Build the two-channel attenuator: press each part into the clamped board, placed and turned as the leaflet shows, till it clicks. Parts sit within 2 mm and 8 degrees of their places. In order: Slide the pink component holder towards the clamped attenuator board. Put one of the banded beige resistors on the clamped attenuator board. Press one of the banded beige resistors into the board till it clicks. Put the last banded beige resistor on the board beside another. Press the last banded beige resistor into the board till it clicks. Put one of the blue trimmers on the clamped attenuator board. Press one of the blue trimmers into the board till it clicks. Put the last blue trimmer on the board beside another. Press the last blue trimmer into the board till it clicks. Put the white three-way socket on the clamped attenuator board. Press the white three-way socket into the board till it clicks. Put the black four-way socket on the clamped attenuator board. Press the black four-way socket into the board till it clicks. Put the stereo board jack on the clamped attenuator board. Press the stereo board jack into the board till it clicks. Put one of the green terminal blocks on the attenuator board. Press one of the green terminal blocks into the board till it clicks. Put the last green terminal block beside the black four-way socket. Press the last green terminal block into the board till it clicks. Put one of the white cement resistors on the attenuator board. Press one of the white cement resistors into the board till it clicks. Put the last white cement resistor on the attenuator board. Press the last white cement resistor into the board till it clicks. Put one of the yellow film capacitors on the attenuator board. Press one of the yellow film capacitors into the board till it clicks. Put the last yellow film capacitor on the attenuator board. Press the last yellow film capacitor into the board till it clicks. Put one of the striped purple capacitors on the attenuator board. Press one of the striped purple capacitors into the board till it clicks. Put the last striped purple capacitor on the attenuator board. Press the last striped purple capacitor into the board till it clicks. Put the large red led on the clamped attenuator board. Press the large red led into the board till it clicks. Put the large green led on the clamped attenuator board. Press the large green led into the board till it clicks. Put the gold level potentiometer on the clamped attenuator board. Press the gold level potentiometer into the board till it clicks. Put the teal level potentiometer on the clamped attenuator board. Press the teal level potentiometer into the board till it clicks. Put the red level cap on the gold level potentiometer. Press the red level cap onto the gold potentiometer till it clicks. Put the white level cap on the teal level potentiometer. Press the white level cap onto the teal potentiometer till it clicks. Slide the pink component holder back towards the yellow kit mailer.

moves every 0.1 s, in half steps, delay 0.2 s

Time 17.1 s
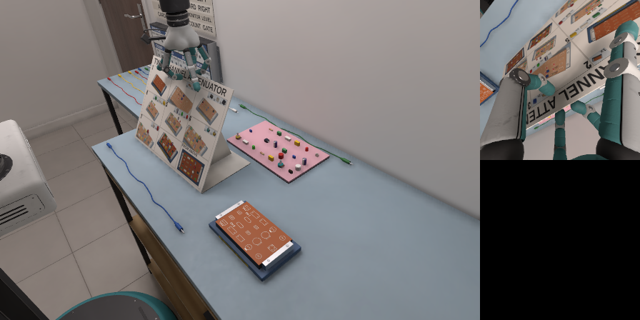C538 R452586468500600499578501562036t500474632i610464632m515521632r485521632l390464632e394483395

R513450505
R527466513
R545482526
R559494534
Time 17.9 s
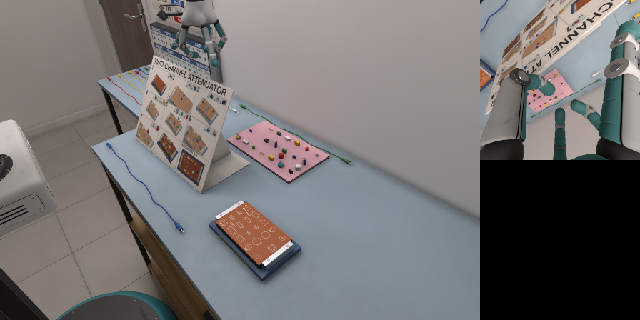C538 R468576478499600499577501564036t500474632i610464632m515521632r485521632l390464631e403492402

R549536503498462503500
R546542497495456504500
R541544489494450503500
R539546485495448501500
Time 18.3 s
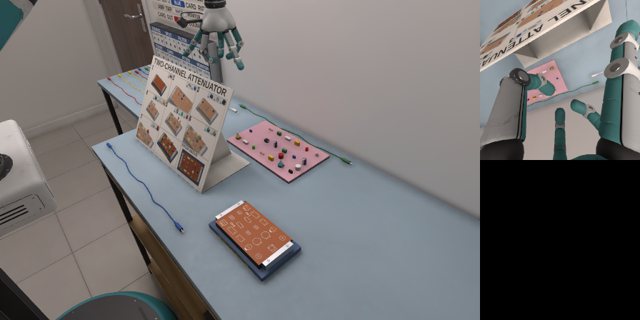C538 R479583479497600496556505583036t500474632i610464632m515521632r485521632l390464631e412504408

R534546485495448501500
R531546483493446500500
R531546483493446500500
R530544485493448500500
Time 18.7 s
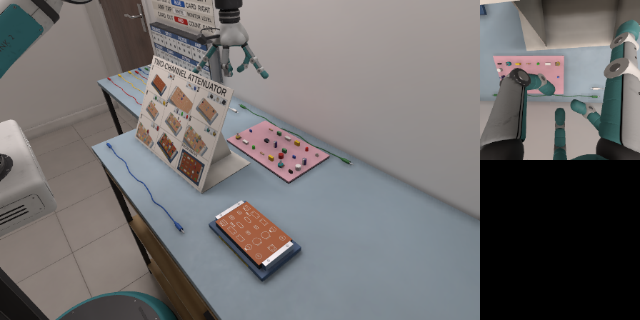C538 R487594476498599489518511598036t500474632i610464632m515521632r485521632l390464631e418513411

R531544483493448500500
R531546483492446498500
R534550481493446496500
R536554482493448496500
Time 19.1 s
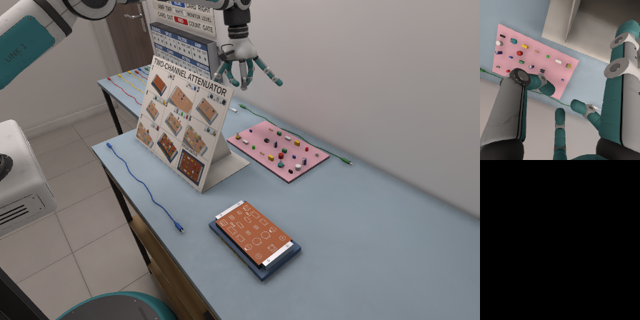C538 R494605473503599484477517596036t500474632i610464631m515521632r485521632l390464631e421520413

R543562478493448496500
R543568478496452495500
R534566481498472496500
R525558485
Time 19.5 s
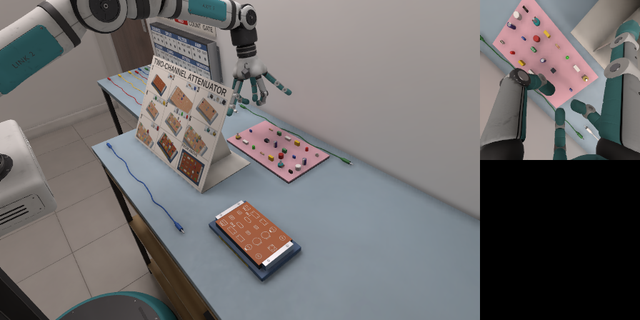C538 R504619469512598482443522579036t500474632i610464631m515521632r485521632l390464631e425527414

R512544491
R502528497
R498512499
hold
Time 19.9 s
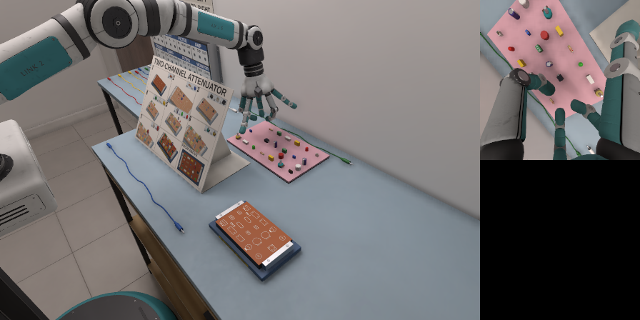C538 R507629467514597482440523577036t500474632i610464631m515521632r485521632l390464631e427533414

R499498497500498500500
hold
hold
Rt500499501m500500501r500500501
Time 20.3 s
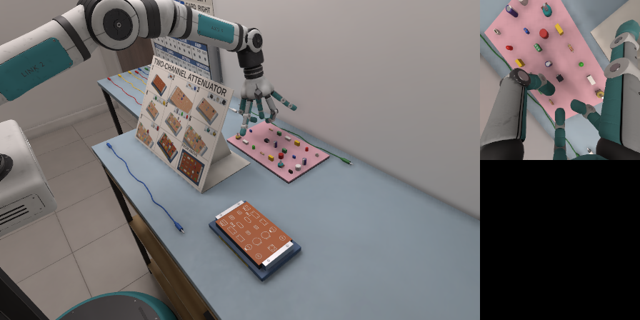C538 R507630467514597482440523576036t500474632i610464631m515521632r485521632l390464631e427534414

Rt500488507m507509508r493509508
Rt500458513i503499497m525534514r475534514l497499497
Rt500433506m543560505r457559505
Rt500426490i502499497m547564489r454564489l498499497
Rt500448483m533545482r467545482
